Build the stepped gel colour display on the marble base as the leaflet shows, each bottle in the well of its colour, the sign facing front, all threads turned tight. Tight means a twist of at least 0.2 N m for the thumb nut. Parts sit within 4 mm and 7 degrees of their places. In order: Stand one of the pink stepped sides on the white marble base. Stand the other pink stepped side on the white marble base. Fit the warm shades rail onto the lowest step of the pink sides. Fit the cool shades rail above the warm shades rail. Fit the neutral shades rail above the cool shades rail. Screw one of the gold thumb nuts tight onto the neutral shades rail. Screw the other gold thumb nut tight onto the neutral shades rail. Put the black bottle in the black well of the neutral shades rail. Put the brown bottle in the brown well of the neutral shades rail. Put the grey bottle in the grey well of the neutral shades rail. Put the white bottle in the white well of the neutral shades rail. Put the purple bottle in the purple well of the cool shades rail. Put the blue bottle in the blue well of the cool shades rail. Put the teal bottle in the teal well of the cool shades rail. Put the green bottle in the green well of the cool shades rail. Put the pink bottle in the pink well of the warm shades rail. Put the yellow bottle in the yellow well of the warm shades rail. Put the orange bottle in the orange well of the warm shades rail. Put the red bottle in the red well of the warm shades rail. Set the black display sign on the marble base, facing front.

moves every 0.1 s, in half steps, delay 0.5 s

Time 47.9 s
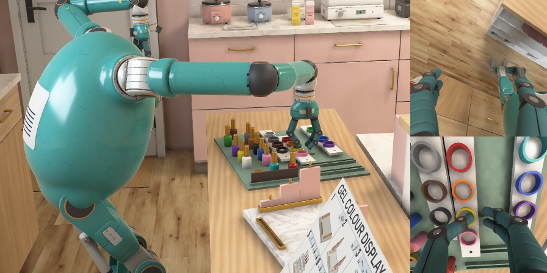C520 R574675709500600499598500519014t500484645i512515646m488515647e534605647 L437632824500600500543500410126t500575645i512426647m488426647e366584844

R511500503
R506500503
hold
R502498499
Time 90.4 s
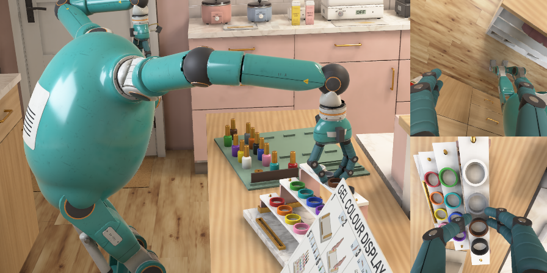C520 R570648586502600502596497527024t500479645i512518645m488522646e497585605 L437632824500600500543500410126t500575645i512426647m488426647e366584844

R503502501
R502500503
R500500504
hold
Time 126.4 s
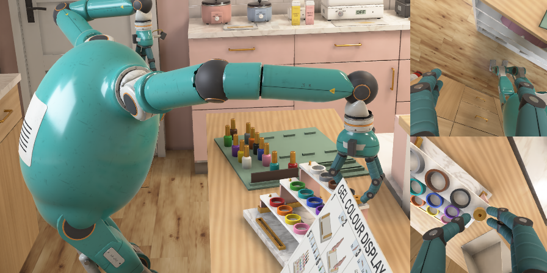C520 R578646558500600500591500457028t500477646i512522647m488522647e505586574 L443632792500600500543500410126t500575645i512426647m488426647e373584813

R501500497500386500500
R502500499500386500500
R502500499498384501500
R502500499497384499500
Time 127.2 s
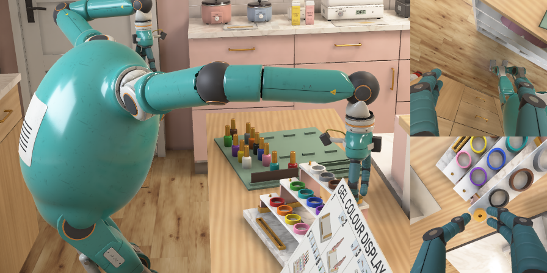C520 R578646557500600500529500596028t500477646i512522647m488522647e506587574 L443632792500600500543500410126t500575645i512426647m488426647e373584813

R501500502498392501500
R501500502500432500500
hold
R500500500500496500500
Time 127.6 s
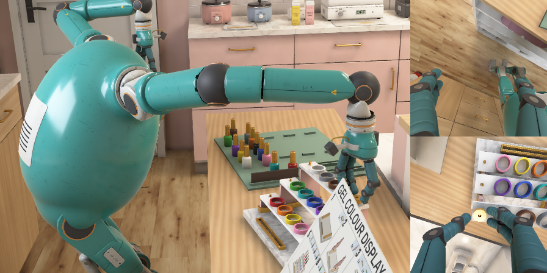C520 R579646557500600500447500585028t500477646i512522647m488522647e506588574 L443632792500600500543500410126t500575645i512426647m488426647e373584813

hold
hold
R498508501t500505500i500495500m500495500
R497514499500504500500t500506500i500494500m500494500
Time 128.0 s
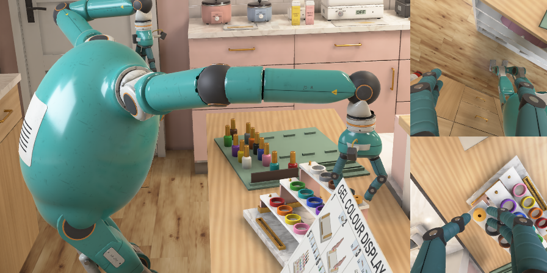C520 R579646558500600500407500538028t500477646i512522647m488522647e506588574 L443632792500600500543500410126t500575645i512426647m488426647e373584813

R499512498500514500500i500494500
R500506500500528500500t500501500i500494500m500494500
R500502500500562500500i500494500m500499500
R499502498502596499500t500502499i500498499m500498499
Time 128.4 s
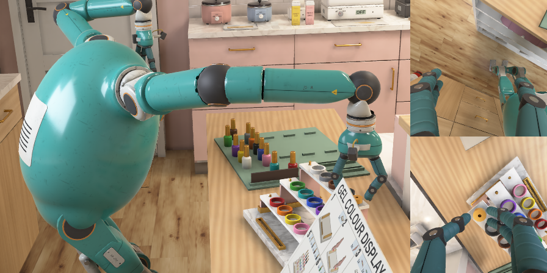C520 R579646558500600500407500537028t500477646i512522647m488522647e506588574 L443632792500600500543500410126t500575645i512426647m488426647e373584813

R499502498502614499500t500507497i500498498m500496498
R498500501500616500500t500510496i500497498m500493497
R498500501500616500500t500511496i500496498m500491497
R497500499500618500500i500494498m500490497
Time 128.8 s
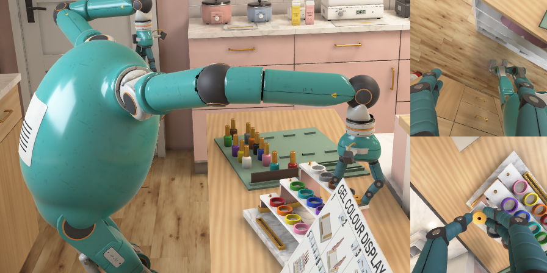C520 R579648557500600500415500552018t500481646i512515647m488518647e506588574 L443632792500600500543500410126t500575645i512426647m488426647e373584813

R497500499500618500500
R498498501500616500500
R498500501502616499500
R498500501502618499500
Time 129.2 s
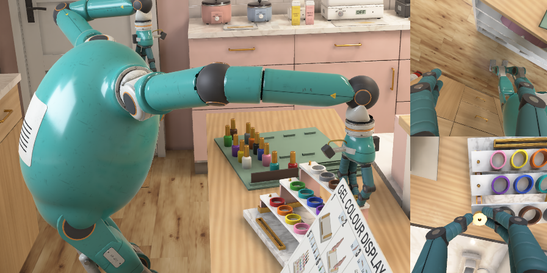C520 R578648557500600500480500598016t500483645i512514646m488518647e506587574 L443632792500600500543500410126t500575645i512426647m488426647e373584813

R498500501500618500500
R498500501500616500500
R498500501500616500500
R498500501500618500500
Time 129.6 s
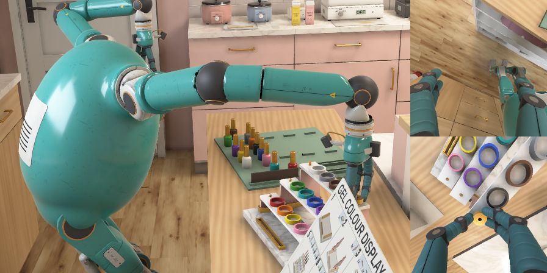C520 R578648558500600500562500578015t500483645i512513646m488518647e505587574 L443632792500600500543500410126t500575645i512426647m488426647e373584813

R498500501502616499500
R498502501502616499500
R500502500501616502500
R500502500501618502500
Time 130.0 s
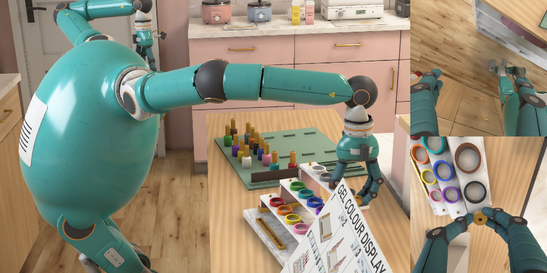C520 R578648558500600500600500504015t500483645i512514646m488518647e505586574 L443632792500600500543500410126t500575645i512426647m488426647e373584813

R500502500501618502500
R497502499500616500500
R497502499500618500500
R499502498500618500500
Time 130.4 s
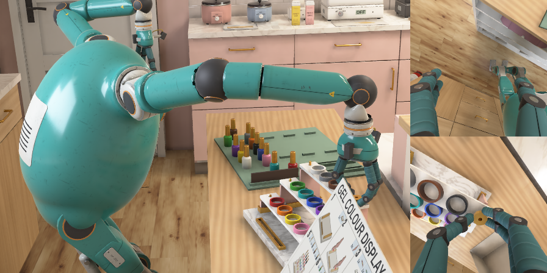C520 R578648558501600500568499426015t500484645i512514646m488518647e505585574 L443632792500600500543500410126t500575645i512426647m488426647e373584813

R499502498503618501500
R498502497502616499500
R499502498500616500500
R499500498501610502500
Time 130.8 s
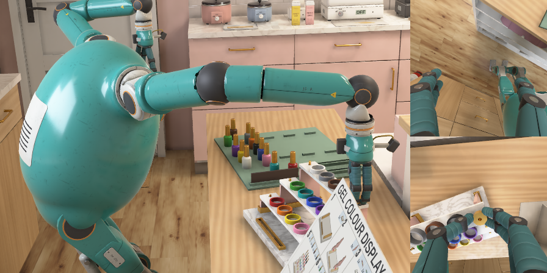C520 R579648558501600500488500401015t500483645i512514646m488517647e505587574 L443632792500600500543500410126t500575645i512426647m488426647e373584813

R499500498500570500500
hold
R498500501500504500500i500496499
hold
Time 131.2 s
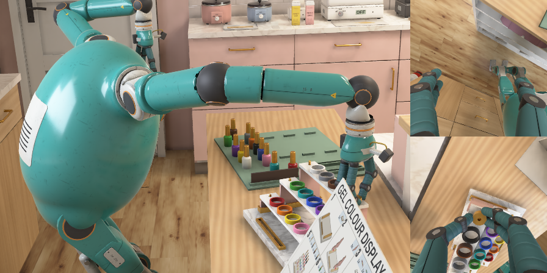C520 R579648558501600500416500445015t500482645i512513646m488517647e506587574 L443632792500600500543500410126t500575645i512426647m488426647e373584813

R500500500
hold
Rt500507498i500498500m500493498
Rt500506498m500495498
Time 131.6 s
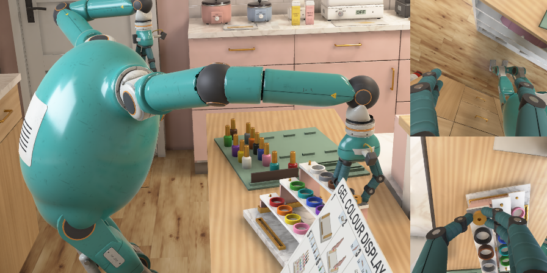C520 R579649558500600500401500484015t500482645i512513646m488517647e506588574 L443632792500600500543500410126t500575645i512426647m488426647e373584813

R500498500t500502500i500499500m500498500
R500496500500496500500t500499500i500501500m500501500
R500492500500480500500t500498500i500502500m500502500
R500488500500458500500t500497499i500503499m500503499
R498488501500428500500t500496499i500504499m500504499
R498492504500400500500t500497500i500507500
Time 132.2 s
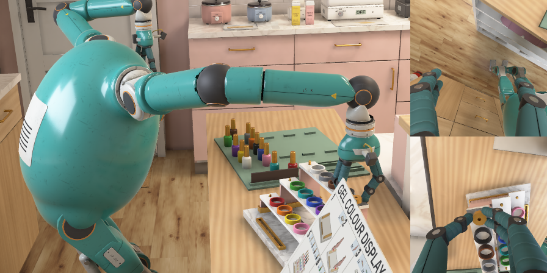C520 R579649558500600500401500484016t500482646i512513647m488517647e506588574 L443632792500600500543500410126t500575645i512426647m488426647e373584813

R499496503500388500500
R498500501498386501500i500504500
R497500499498384501500
R497500499500384500500
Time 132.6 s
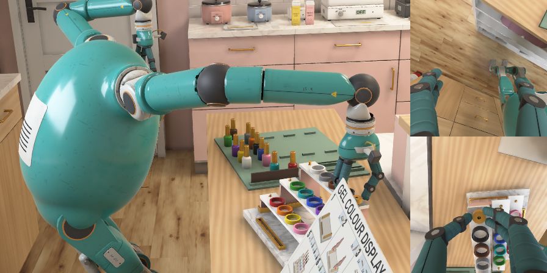C520 R579647558500600500405500469020t500480646i512515647m488519647e506588574 L443632792500600500543500410126t500575645i512426647m488426647e373584813

R497500499500386500500
R497500499500384500500
R499500498500384500500
R499500498500384500500
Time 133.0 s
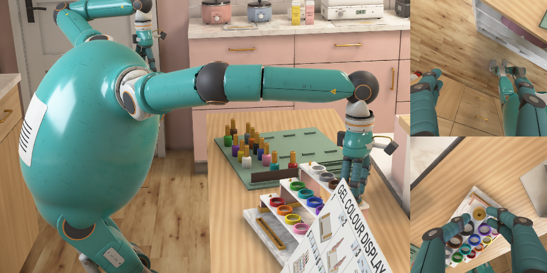C520 R579646558500600500455500411028t500477646i512522647m488522646e505587574 L443632792500600500543500410126t500575645i512426647m488426647e373584813

R499500498500386500500
R499500498498386501500
R501500497498384501500
R502500499500384500500
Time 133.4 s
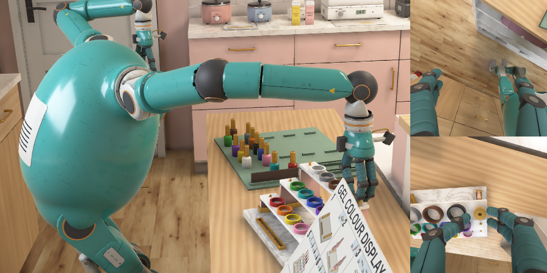C520 R578646558500600500538500407028t500477646i512522646m488522646e505585574 L443632792500600500543500410126t500575645i512426647m488426647e373584813

R502500499500386500500
R501500497500386500500
R501500497500384500500
R502500499498384501500
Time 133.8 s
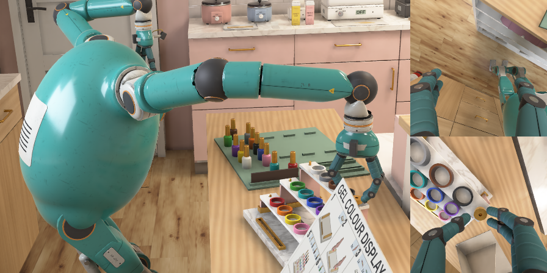C520 R578646558500600500595500468028t500477646i512522646m488522646e505585574 L443632792500600500543500410126t500575645i512426647m488426647e373584813

R503500501498384501500
R503500501500386500500
R502500499500384500500
R500500500500386500500
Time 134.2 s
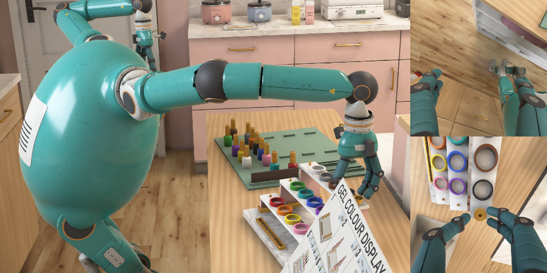C520 R578646557500600500587500550028t500477646i512522646m488522646e505586574 L443632792500600500543500410126t500575645i512426647m488426647e373584813

R501500502500384500500
R503500501498384501500
R501502502498386501500
R501502502500394500500
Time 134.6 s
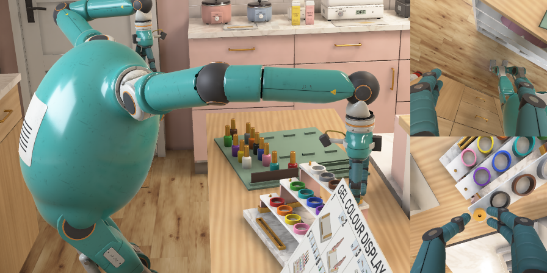C520 R579646557500600500519500598028t500477646i512522646m488522646e506587574 L443632792500600500543500410126t500575645i512426647m488426647e373584813

R501498502500432500500
R501498502500474500500
R500500500
hold
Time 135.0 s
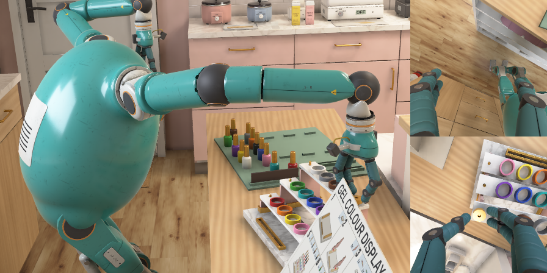C520 R579646557500600500438500578028t500477646i512522646m488522646e506588574 L443632792500600500543500410126t500575645i512426647m488426647e373584813

hold
R500508500t500505500i500497500m500496500
R500514500500504500500i500496500m500495500
R500512500500512500500t500505500
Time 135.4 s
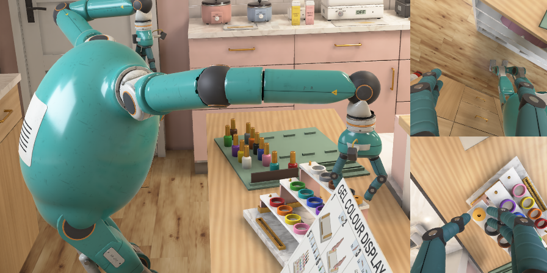C520 R579646558500600500407500537028t500477646i512522646m488522646e506589574 L443632792500600500543500410126t500575645i512426647m488426647e373584813

R500506500499528498500t500505500i500496500m500495500
R499502498499564498500t500500499i500496500m500495500
R497500499500600500500i500496500m500495500
R499500498502616499500t500503499i500501500m500499500
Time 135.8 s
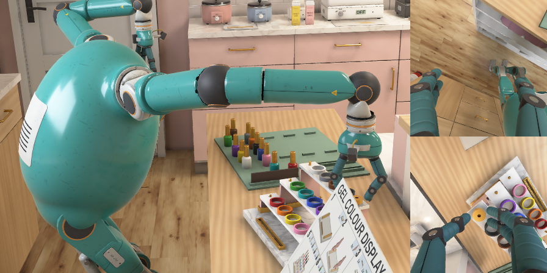C520 R579647558500600500407500538027t500478646i512522646m488522646e506589574 L443632792500600500543500410126t500575645i512426647m488426647e373584813

R499502498502620499500t500512497i500496499m500495498
R499500498502620499500t500521492i500490496m500489495
R497500499500620500500t500523489i500484493m500482492
R498500501500612500500t500521490
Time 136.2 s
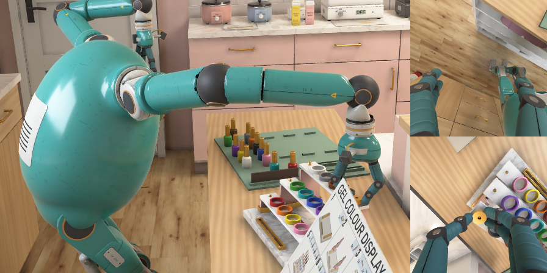C520 R579648557500600499420501560018t500482646i512517646m488517647e506588574 L443632792500600500543500410126t500575645i512426647m488426647e373584813

R498500501502604499500i500483493m500481492
R498500501502590499500i500484494
R498500501500578500500
R498500501500572500500
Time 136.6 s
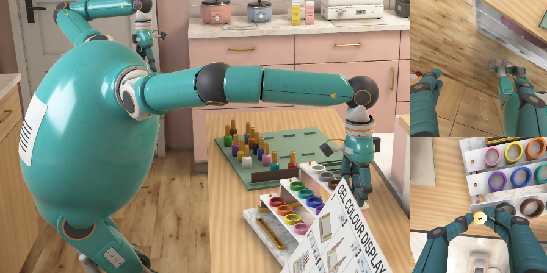C520 R579648557501600500494500600015t500484645i512517646m488517647e505587574 L443632792500600500543500410126t500575645i512426647m488426647e373584813

R498500501500570500500
R498500501502570499500
R498500501502570499500
R500500500501570502500
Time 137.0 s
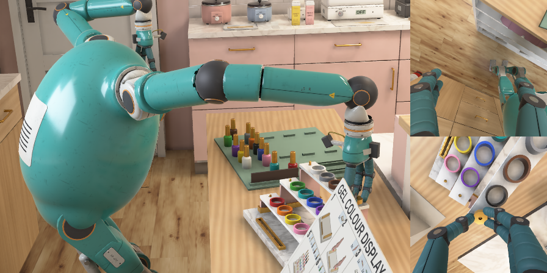C520 R578649557501600500565500576014t500485645i512516646m488516646e505586574 L443632792500600500543500410126t500575645i512426647m488426647e373584813

R500500500501570502500
R498500501500570500500
R498500501500570500500
R498500501500570500500
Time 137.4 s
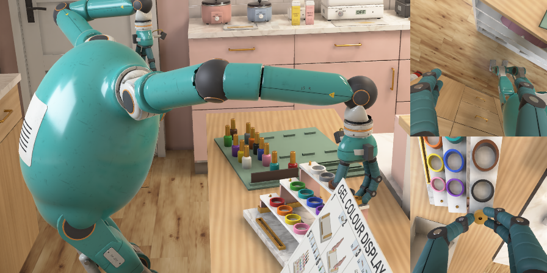C520 R578649558501600500595499533014t500485645i512516646m488516646e505585574 L443632792500600500543500410126t500575645i512426647m488426647e373584813

R500500500500570500500
R497500499500570500500
R498500501500570500500
R498500501500570500500
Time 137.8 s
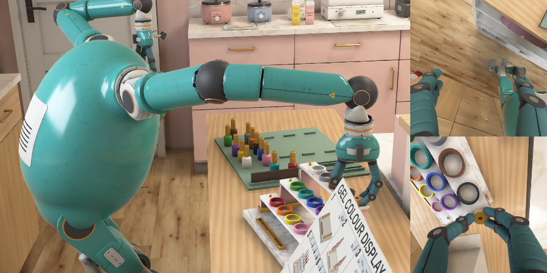C520 R578649558500600500598500481014t500485645i512516646m488516646e505586574 L443632792500600500543500410126t500575645i512426647m488426647e373584813

R500502500500570500500
R499502498500570500500
R499502498502570499500
R497500499502570499500
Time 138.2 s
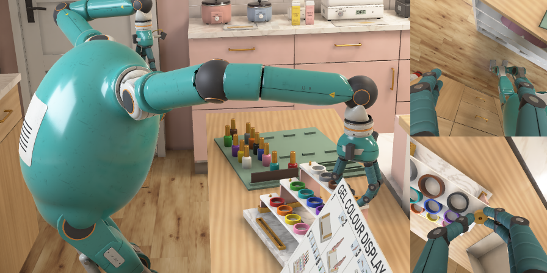C520 R578648558500600500576500435014t500485645i512516646m488516646e505585574 L443632792500600500543500410126t500575645i512426647m488426647e373584813

R497500499501570502500
R499502498501570502500
R500504500500570500500
R499502498500570500500
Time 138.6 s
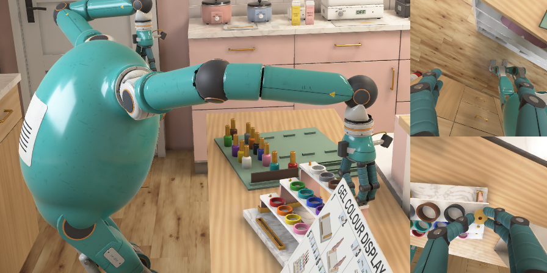C520 R578648558501600499533499406014t500485645i512516646m488516646e505586574 L443632792500600500543500410126t500575645i512426647m488426647e373584813

R497500499501570502500
R499502498501570502500
R499502498500570500500
R499502498500570500500
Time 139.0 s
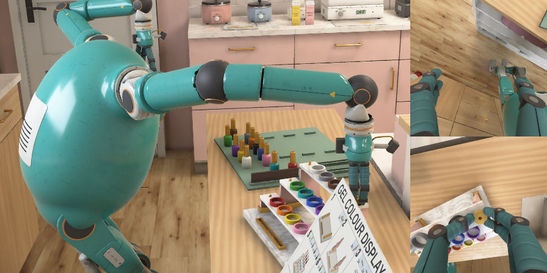C520 R579648558501600500482500402014t500485645i512516646m488516646e505586574 L443632792500600500543500410126t500575645i512426647m488426647e373584813

R497500499500568500500
R497502499500552500500
R500500500500484500500
hold
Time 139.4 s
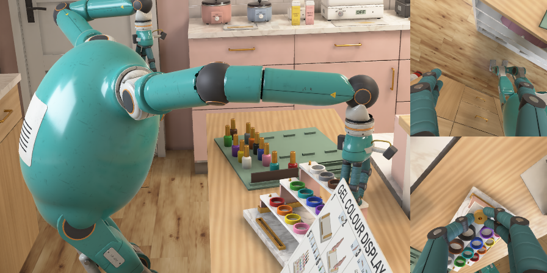C520 R579648558500600500436500424014t500485645i512516646m488516646e506587574 L443632792500600500543500410126t500575645i512426647m488426647e373584813

hold
hold
hold
R497500499500510500500
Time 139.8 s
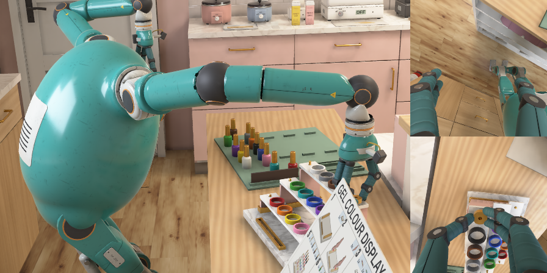C520 R579648558501600499408501460014t500484645i512515646m488516646e505587574 L443632792500600500543500410126t500575645i512426647m488426647e373584813

R497500499501520502500
R497500499501526502500
R499502498500526500500
R497500499498516501500
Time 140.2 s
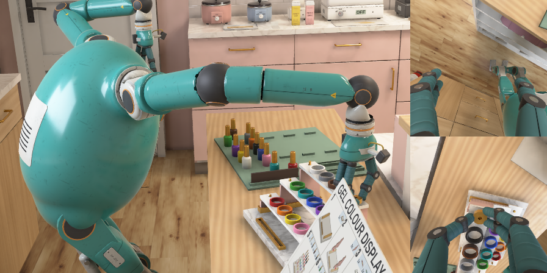C520 R579648558501600500415500447014t500484645i512515646m488515646e506588574 L443632792500600500543500410126t500575645i512426647m488426647e373584813

R498500501
hold
hold
R498502501t500516494i500488496m500486495
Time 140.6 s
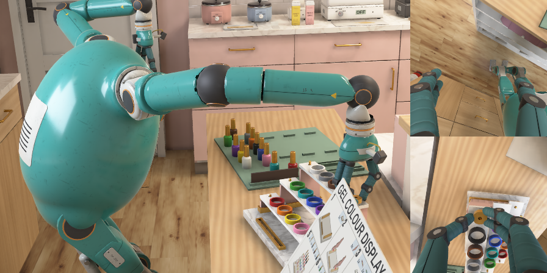C520 R579648558500600500408500460014t500484645i512515646m488516646e506588574 L443632792500600500543500410126t500575645i512426647m488426647e373584813

Rt500505498i500496498m500495498
Rt500499500i500501500m500501500
Rt500498500i500502500m500502500
R498498501t500498500i500504500m500503500
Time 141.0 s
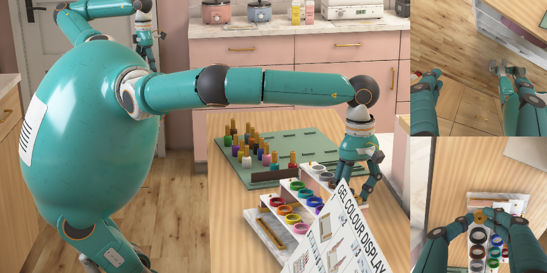C520 R579648558500600499407500464014t500484645i512515646m488516646e506588574 L443632792500600500543500410126t500575645i512426647m488426647e373584813

R498494501t500497499i500504500m500504500
R500486500t500492499i500509500m500508500
R500474500t500492499i500507500m500507500
R500454500t500495500
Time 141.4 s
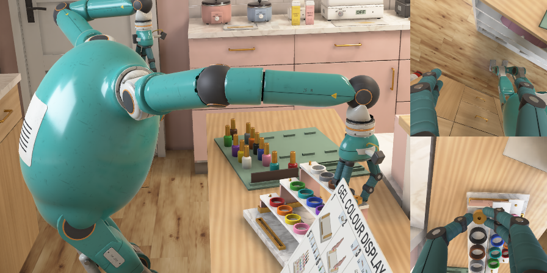C520 R579649558500600499407500464018t500481646i512516646m488517647e506588574 L443632792500600500543500410126t500575645i512426647m488426647e373584813

R502438499
R502446499
R500468500
hold
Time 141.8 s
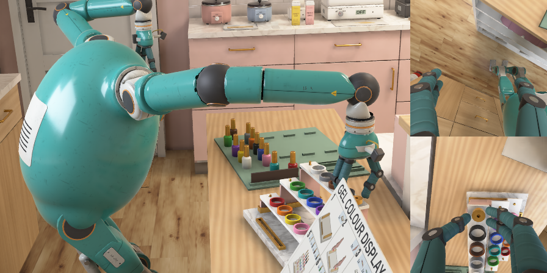C520 R579646558500600499407499464029t500476645i512522646m488522647e506588574 L443632792500600500543500410126t500575645i512426647m488426647e373584813

R500498500
R500500500
hold
hold
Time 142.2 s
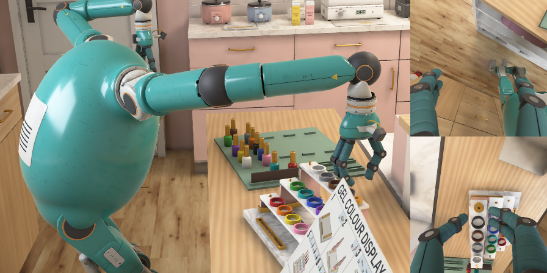C520 R579636558500600500407500464036t500472645i512525646m488526647e507589574 L443632792500600500543500410126t500575645i512426647m488426647e373584813

R501500502500498500500
R501500506500494500500
R502500512500488500500
R505500518500480500500
R507502524500472500500e504494502
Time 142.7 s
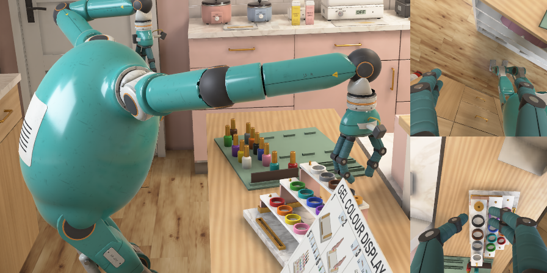C520 R579635558500600500407499464036t500472645i512525646m488526647e507589575 L443632792500600500543500410126t500575645i512426647m488426647e373584813

R508502530500466500500
R508498534502462499500
R507502540502458499500e503498501
R507500544500454500500e502492503
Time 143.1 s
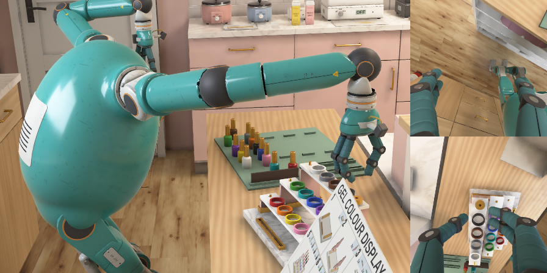C520 R579635560500600500409499458036t500472645i512525646m488526647e507589575 L443632792500600500543500410126t500575645i512426647m488426647e373584813

R506498547500450500500e505494504
R505498550500446500500e505494504
R504500548500446500500e505496504
R503498549502446499500e504496502
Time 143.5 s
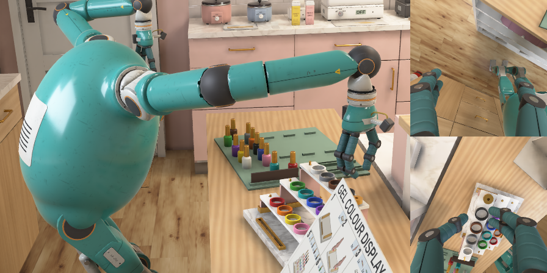C520 R581635567500600500423500436036t500472645i512525646m488526647e508589575 L443632792500600500543500410126t500575645i512426647m488426647e373584813

R500500548501448502500e503496505
R498498545500450500500
R498496545500452500500
R495496540500456500500
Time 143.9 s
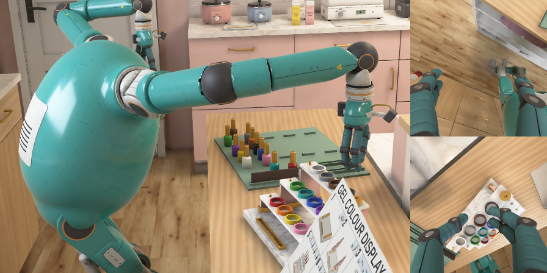C520 R582635577500600500453500412036t500473645i512525646m488526647e508587576 L443632792500600500543500410126t500575645i512426647m488426647e373584813

R495498535500460500500
R495498528500466500500e499492503
R496498525500472500500e500490504
R497496520502478499500
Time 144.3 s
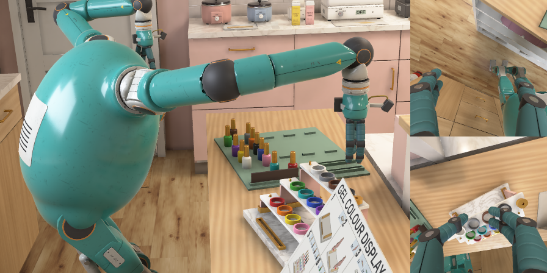C520 R582634587500600500489500401036t500473645i512525646m488526647e509586576 L443632792500600500543500410126t500575645i512426647m488426647e373584813

R498500513501486502500
R499500505500494500500
hold
hold
